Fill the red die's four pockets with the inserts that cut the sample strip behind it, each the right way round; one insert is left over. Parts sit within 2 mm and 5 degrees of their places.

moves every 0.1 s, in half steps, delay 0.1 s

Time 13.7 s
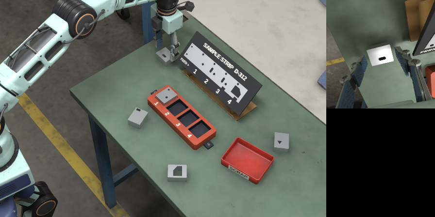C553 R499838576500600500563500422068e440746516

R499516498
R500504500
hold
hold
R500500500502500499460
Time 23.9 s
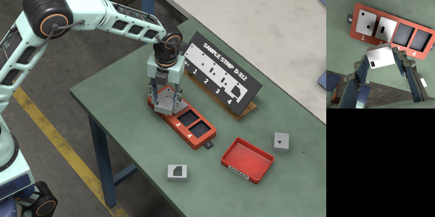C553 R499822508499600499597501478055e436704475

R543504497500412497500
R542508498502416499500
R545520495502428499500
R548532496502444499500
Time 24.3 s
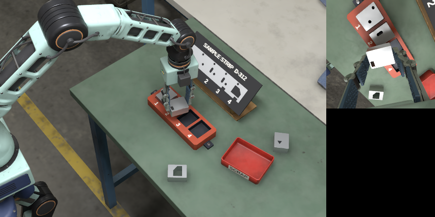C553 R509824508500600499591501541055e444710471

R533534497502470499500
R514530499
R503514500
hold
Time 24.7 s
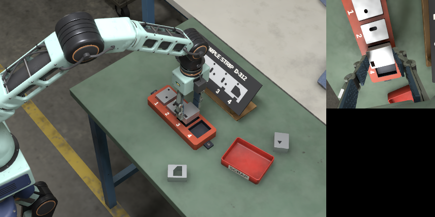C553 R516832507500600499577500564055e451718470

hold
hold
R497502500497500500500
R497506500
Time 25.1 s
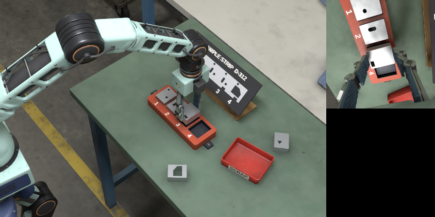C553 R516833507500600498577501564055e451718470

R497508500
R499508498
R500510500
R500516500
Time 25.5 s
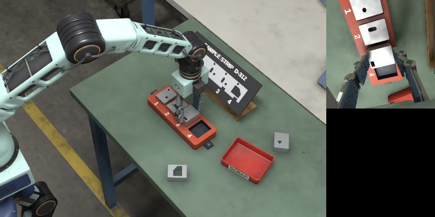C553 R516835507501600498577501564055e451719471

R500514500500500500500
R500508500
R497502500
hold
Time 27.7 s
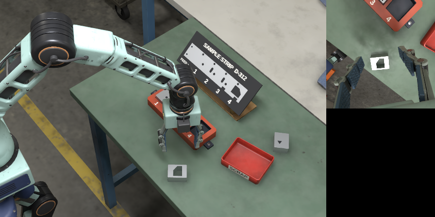C553 R509826468500600500600500509082e440704454

R493530472498508501500
R499520488
R500506497
R500500500
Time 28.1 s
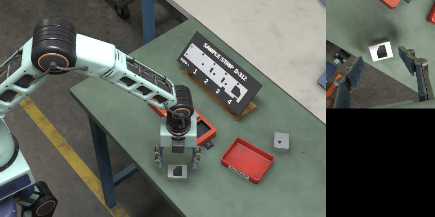C553 R507832459500600500600500497082e441705451

hold
R500502500
R501518502
R500536503
R498542501
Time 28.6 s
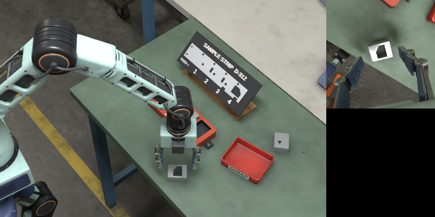C553 R507835459500600500600500498082e443707452

R500538500
R500524500
hold
hold
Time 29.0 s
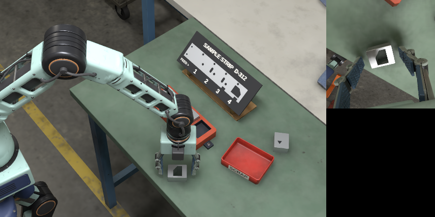C553 R507842459500600500600500498082e446710452

hold
R500500500500500500460
R500500500500500500460
R500500500500500500460
R500500500500500500460
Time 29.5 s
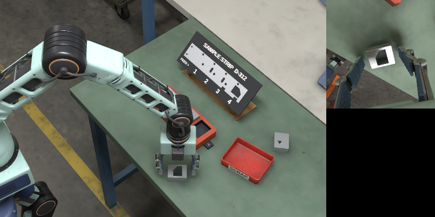C553 R507842459500600500600500498070e446710452

R500500500500500500460
R500500500500500500490
R500500500501500502490
R500500500500500500490
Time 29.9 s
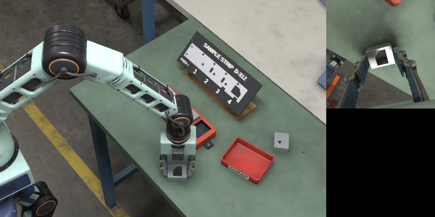C553 R507842459500600500600500498055e446710452

R500500500500500500500
hold
R500500500
hold
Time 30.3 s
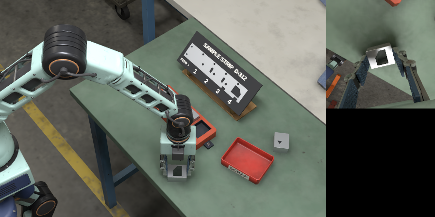C553 R507842459500600500600500498055e446710452

hold
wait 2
R501484502
R502466503500504500500
R506444511500524500500
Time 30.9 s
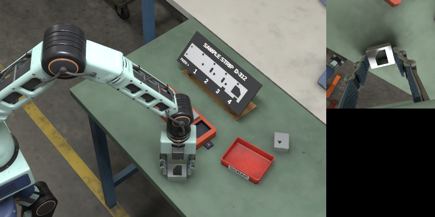C553 R507839459500600500600500497055e444708452

R509432518500548500500
R514442524500566500500
R516456530500582500500
R520470535500586500500
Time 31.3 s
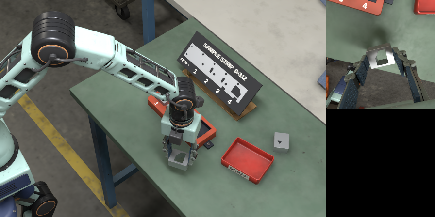C553 R509828464500600500591500458055e440705456

R521476540500588500500
R521482542501588502500
R522486544500588500500
R523494546498590501500
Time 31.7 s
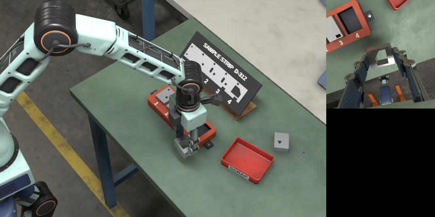C553 R514823474500600500537500407055e441706467

R523498546500588500500
R523500546500586500500
R522500544500586500500e508526552
R523506546499590498500e509530554
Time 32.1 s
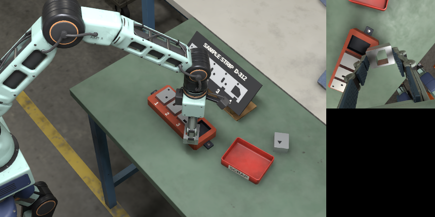C553 R519823484499600500472500404055e443712478

R523510546499586498500
R523522546500570500500
R523532546500554500500
R516538533500532500500
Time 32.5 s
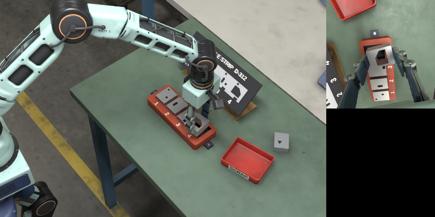C553 R523827493500600500428500430055e445718485

R507530515
R502516503
R500504500
hold
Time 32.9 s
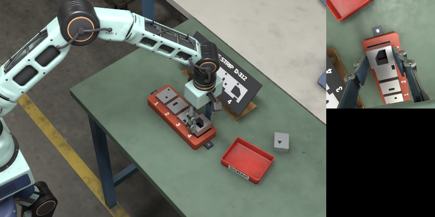C553 R525833497500600500423500437055e448724489

hold
hold
hold
R500500500499500498500
R500502500
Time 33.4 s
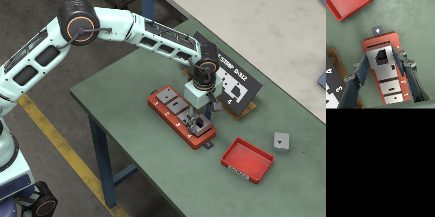C553 R525833497500600500423500437055e448723489

R500506500499500498500
R499508498
R499512498
R500516500
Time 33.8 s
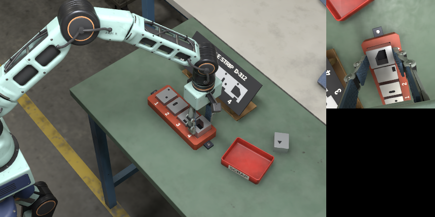C553 R525834496501600499423500437055e448724490

R500516500
R500510500
R499504498
hold
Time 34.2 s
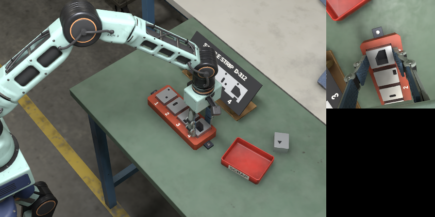C553 R525838496501600499423500437055e449726490

hold
R500500500500500500513
hold
hold
hold
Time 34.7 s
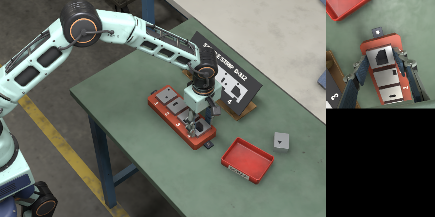C553 R525838496501600499423500437061e449726490

hold
hold
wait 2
R500486500500500500540
R500466500500500500540
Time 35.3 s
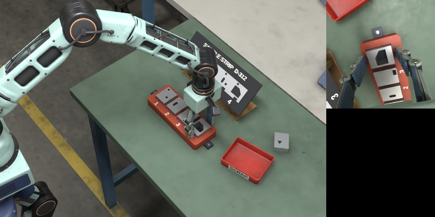C553 R525838496501600499423500437068e449726490

R500440500500500500540
R500422500500500500533
R500412500
R500414500
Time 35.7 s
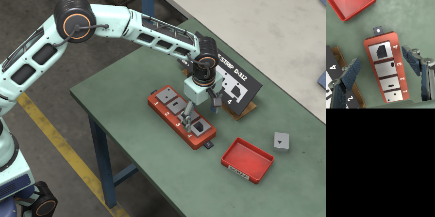C553 R525823496501600499423501437110e444718488

R500432500
R500458500
R501480502
hold
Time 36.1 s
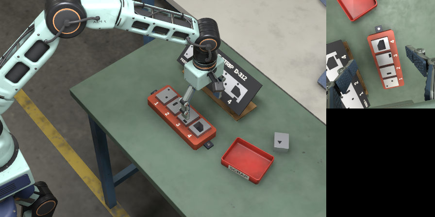C553 R525811496501600499423501437110e442715487

hold
hold
hold
hold
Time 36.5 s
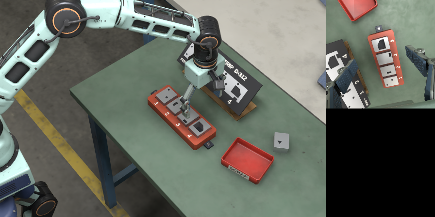C553 R525810496501600499423500437110e442715487

hold
hold
hold
hold
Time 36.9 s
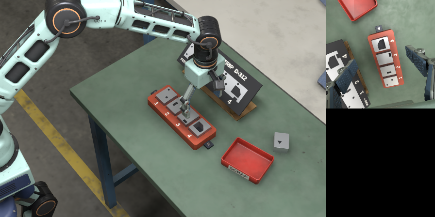C553 R525810496501600499423500437110e442715487

done
